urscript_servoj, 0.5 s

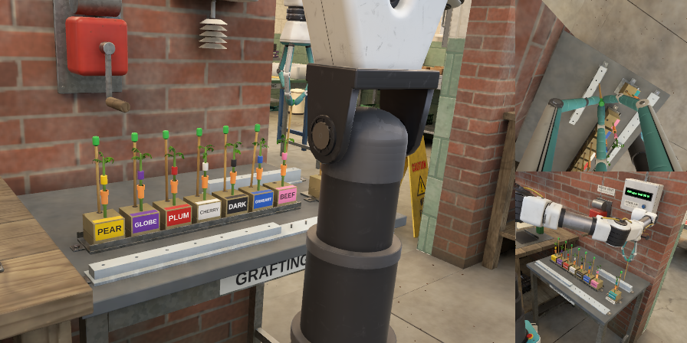R joints 77 45 -74 62 -102 91 9, 646 -333 238, 0 0 -100, -99 -12 0, 7, tips 0 -9 198, 9 5 199, -9 5 199. Torso joints 463. Camera -446 414 401, 83 -49 -27, -50 -86 5
servoj([1.3370, 0.7914, -1.2895, 1.0850, -1.7788, 1.5847, 0.1515])
rq_move(245)
set_thumb([0.000, -0.009, 0.198])
set_index([0.009, 0.005, 0.199])
set_middle([-0.009, 0.005, 0.199])
set_torso([0.463])

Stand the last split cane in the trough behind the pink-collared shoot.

servoj([1.3096, 0.8048, -1.2907, 1.4788, -1.7660, 1.6405, 0.5244])
rq_move(255)
set_thumb([0.000, -0.002, 0.196])
set_index([-0.002, -0.001, 0.195])
set_middle([0.002, -0.001, 0.195])
